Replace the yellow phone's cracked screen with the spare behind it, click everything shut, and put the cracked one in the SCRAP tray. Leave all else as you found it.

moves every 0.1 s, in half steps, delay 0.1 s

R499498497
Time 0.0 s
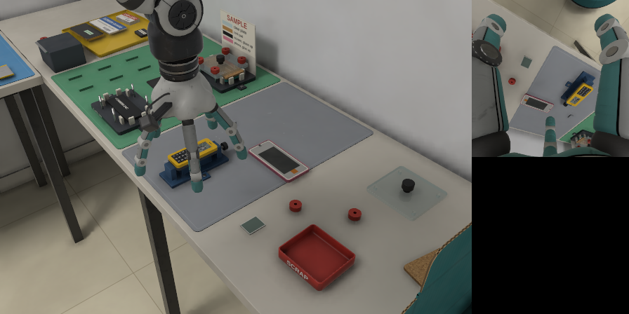C538 R476621409500600500478500597158t500410647i585472647m553573647r447573647l415472647e408492370

Ri502499499l498499499
Ri510497495l490497495
Ri519494489l481494489
Ri518494489l482494489
Ri516495489l484495489
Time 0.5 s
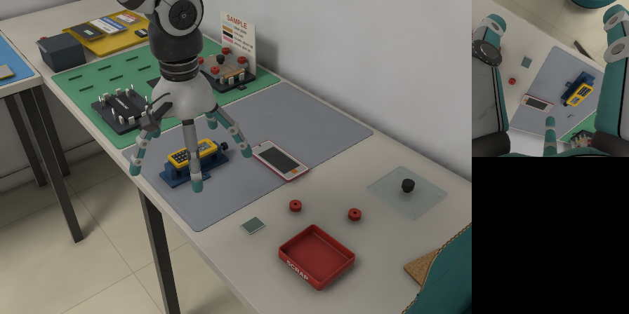C538 R476621409500600500478500597158t500410647i597468641m553573647r447573647l403468641e408492370

Ri512496491l488496491
Ri507498494l493498494
Ri504499496l496499496
hold
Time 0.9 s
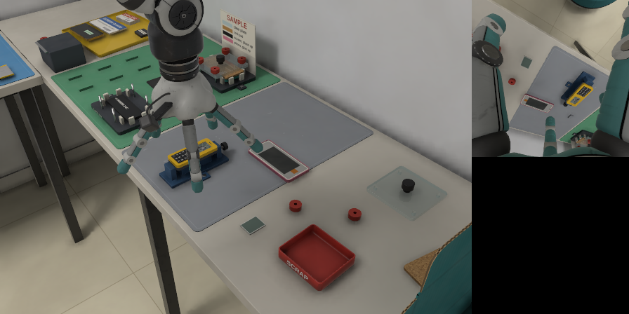C538 R476621409500600500478500597158t500410647i611464631m553573647r447573647l389464631e408492370

R497500503500510500500t500504500m498497500r502497500
R496504514500524500500t500507500m496494500r504494500
R494508528500542500500t500510500m494492500r506492500
R493512541500562500500t500510500m494492500r506492500
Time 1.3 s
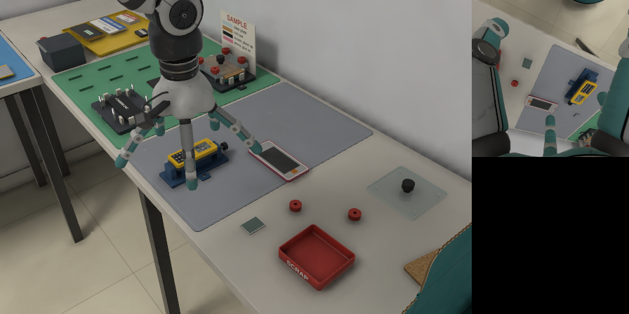C538 R476621411500600500490500600153t500415647i612464629m550568647r450568647l388464629e408493371

R492514549501574498500t500509500m494491500r506491500
R491516551501578498500t500507500m494491500r506491500
R491514551503580499500t500505500m494491500r506491500
R491516551502580501500t500505500m493491500r507491500
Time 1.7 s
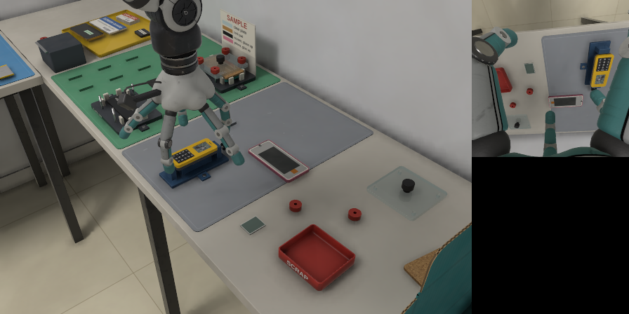C538 R474624421500600499537501593131t500426647i612464629m543559647r457559647l388464629e411495376

R493516551502580501500t500506500m493491500r507491500
R491516551500580500500t500507500m493491500r507491500
R491514551501580498500t500508500m493491500r507491500
R491514551501580498500t500508500m493491500r507491500
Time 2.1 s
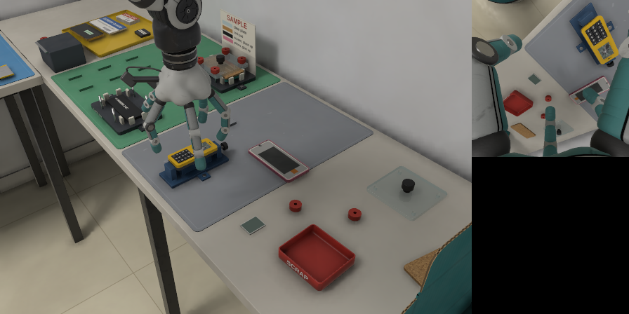C538 R473629434500600499587501549106t500434647i612464629m534547647r466547647l388464629e413499383

R491516551502580501500t500509500m493491500r507491500
R493516551502580501500t500509500m493490497r507490497
R493516551501580498500t500508499m493490493r507490493
R491516551501580498500t500509500m497496498r503496498
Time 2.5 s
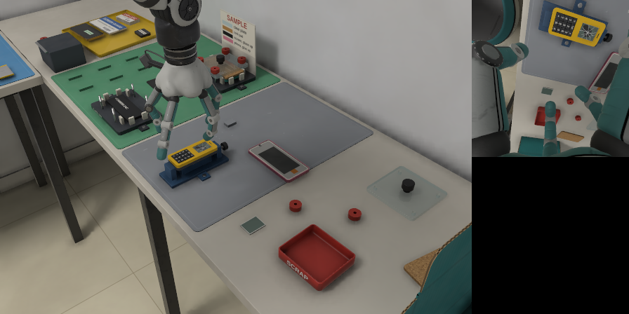C538 R471633446500600499600500491081t500445647i612464629m526536646r474536646l388464629e415503390

R489514550502580501500t500510499m498497496r502497496
R491514551502580501500t500511497
R492522544501570498500t500507497m500499500r500499500
R495530533501556498500t500510498i499500501m495493496r505493496l501500501
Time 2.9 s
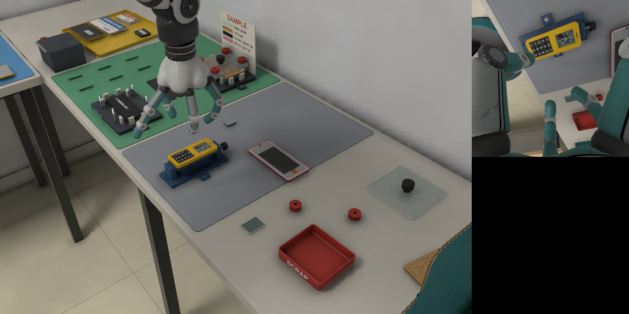C538 R470637457500600499577500437065t500457645i612464629m523532641r477532641l388464629e417509397

R496530520502536501500t500502498i501500500m500500499r500500499l499500500
R497524507502516501500t500502500m499499500r501499500
R498516499t500509496i497501503m497496498r503496498l503501503
R499508497t500499498i499500501m501502500r499502500l501500501
